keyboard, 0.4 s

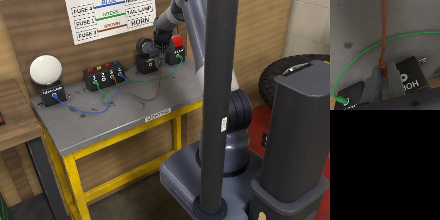R -49 616 1285, -13 92 37, -95 0 -32, 11. Base. Camera 1541, -2 56 83, 100 4 0

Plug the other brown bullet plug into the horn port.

> a22 f16 w10 q12 x11
